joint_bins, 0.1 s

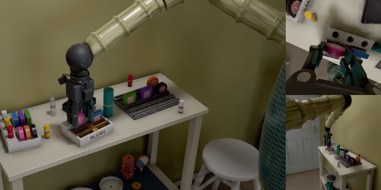R joints 110 3 57 82 117 64 81, 774 166 89, 0 0 -100, -25 -97 0, 53. Torso joints 607. Base. Camera -4 1143 953, 41 -75 -52, -85 -52 6

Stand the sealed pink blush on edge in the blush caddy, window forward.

128 128 128 128 128 128 128 114 128 128 128 128
